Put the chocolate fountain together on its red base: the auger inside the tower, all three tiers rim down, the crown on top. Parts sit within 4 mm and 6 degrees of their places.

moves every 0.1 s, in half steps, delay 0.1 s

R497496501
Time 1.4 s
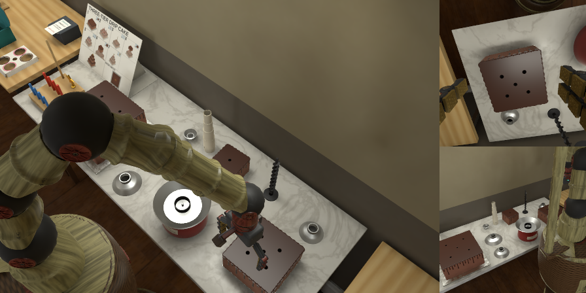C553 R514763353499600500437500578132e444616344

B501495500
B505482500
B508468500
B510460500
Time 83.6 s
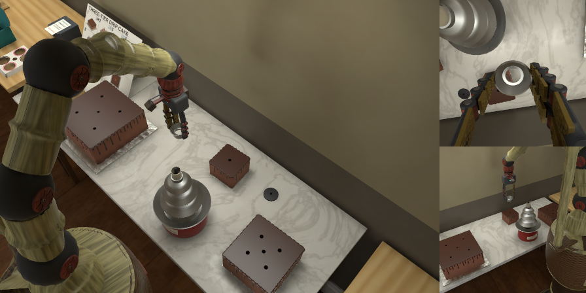C553 R464748450500600501437499578055e428615375

R499464393
R500474391
R499482393
R500494409
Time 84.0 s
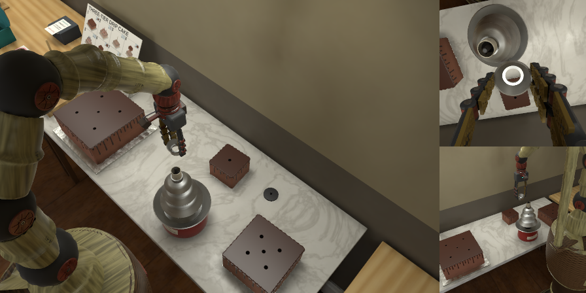C553 R464742427500600501437499578055e422607357

R500502431
R502504461
hold
hold
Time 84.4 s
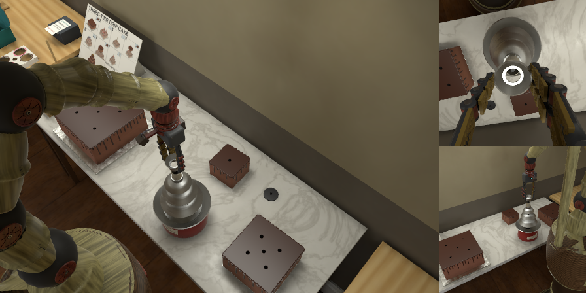C553 R464742415500600500437499578055e419604348

R499496497
hold
R498500495
R500504496
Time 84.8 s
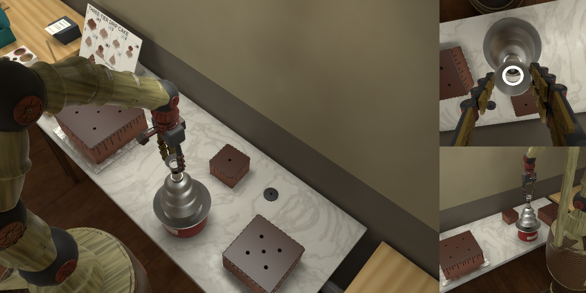C553 R464742415500600500437500578055e419604348

R500508496
R499508497
R499508497
R499506497
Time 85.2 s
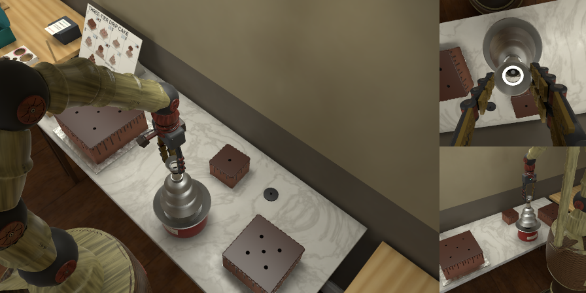C553 R463745415500600500437500578055e420605350

R500506496501500498500
R500506496
R499506497
R499504497
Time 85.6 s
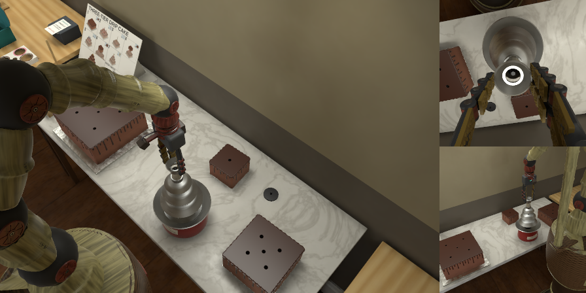C553 R463747415500600500437500578055e421606351

R499504497
R500504496
R500504496
R500506496
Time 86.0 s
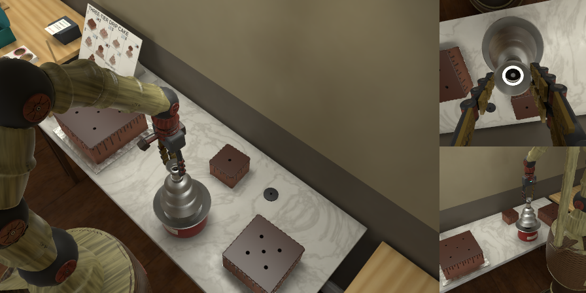C553 R464748415500600500437500578055e421606351

R499506497
R499506497
R499506497
R500506496
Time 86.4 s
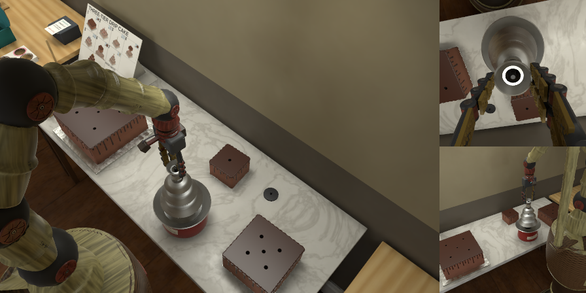C553 R463750415500600500437500578055e422607353

hold
hold
R499498497500500500517
hold
hold
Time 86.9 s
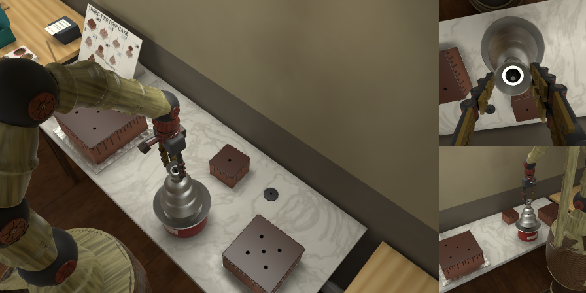C553 R463751415500600500437500578055e422607353

hold
hold
hold
R500494496
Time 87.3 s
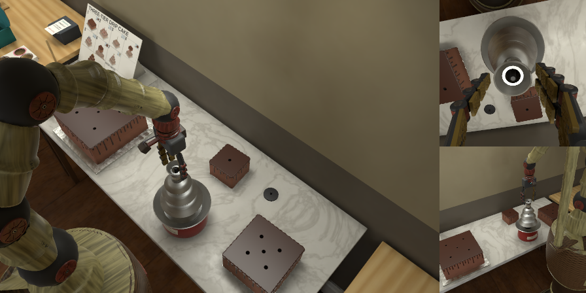C553 R463751415500600500437500578072e422607353

R500476496
R500454496
R495432491
R490424484
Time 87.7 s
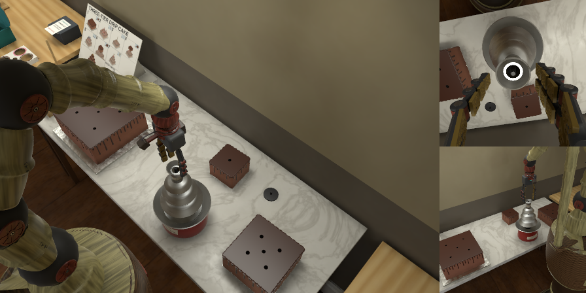C553 R463743414500600500437500578072e419604348

R480426468
R468438451
R461450439
R457462434
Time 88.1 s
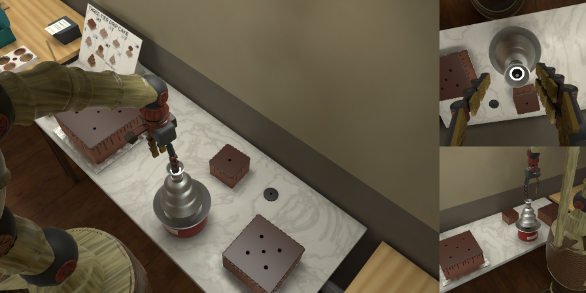C553 R458730407501600501437500578072e412601337

R462472441
R471480455
R486490475
hold
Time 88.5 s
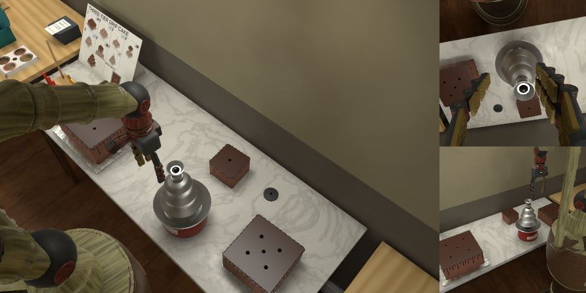C553 R451725396501600501437500578072e402599322

hold
R499498497
hold
hold
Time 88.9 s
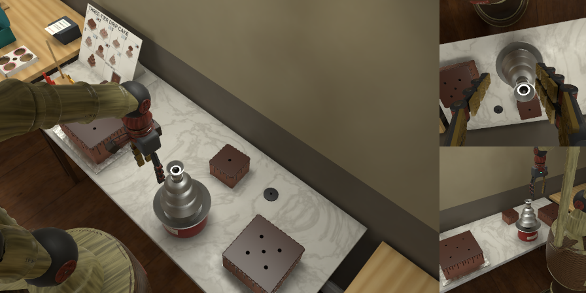C553 R451725397500600500437500578072e402599323

hold
R498496495
hold
hold
